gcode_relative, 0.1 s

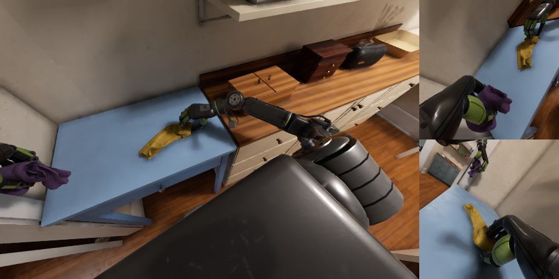R 444 -161 159, 21 45 -87, 38 78 49, 35, tips 15 22 124, 21 72 125, 4 72 125, -13 72 122, -28 74 109. L 402 266 310, 0 1 -100, -84 55 0, 15, tips 15 -28 124, 21 -58 126, 4 -59 125, -12 -53 122, -28 -54 109. Base. Camera 80 -37 641, 46 -29 -84, -53 -85 0

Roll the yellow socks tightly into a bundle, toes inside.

T1 G91 G1 X-0.3 Y0.4 Z-0.8 A0.0 B0.0 C0.0 S28.4
T1 M100 (thumb) 0.1 1.6 0.0
T1 M100 (index) 0.0 -1.5 0.0
T1 M100 (middle) 0.0 -2.0 0.0
T1 M100 (ring) 0.0 -1.9 0.0
T1 M100 (little) 0.0 -1.9 0.0
T2 G91 G1 X0.0 Y0.0 Z0.0 A0.0 B0.0 C0.0 S11.8
